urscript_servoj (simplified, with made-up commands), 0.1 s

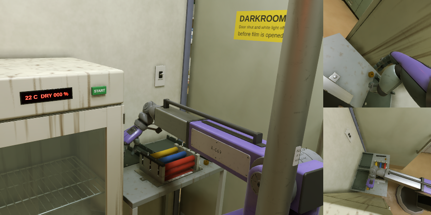R joints 0 87 232 38 -85 -109, 771 107 104, 22 3 -98, -19 98 -2, 41, tips 15 19 122, 24 75 123, 7 76 123, -9 32 78, -18 32 70. Torso joints 695. Base. Camera -314 550 652, 84 -47 -26, -48 -88 5
servoj([0.0073, 1.5210, 0.232, 0.6622, -1.4761, -1.9000])
rq_move(142)
set_thumb([0.015, 0.019, 0.122])
set_index([0.024, 0.075, 0.123])
set_middle([0.007, 0.076, 0.123])
set_ring([-0.009, 0.032, 0.078])
set_little([-0.018, 0.032, 0.070])
set_torso([0.695])
set_base([0.000, 0.000, 0.0000])

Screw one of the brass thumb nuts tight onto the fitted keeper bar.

servoj([-0.0516, 1.4947, 0.281, 0.6498, -1.5009, -1.7948])
set_middle([0.007, 0.075, 0.123])
set_ring([-0.009, 0.032, 0.077])
set_little([-0.017, 0.032, 0.071])
set_base([0.000, 0.000, 0.0001])
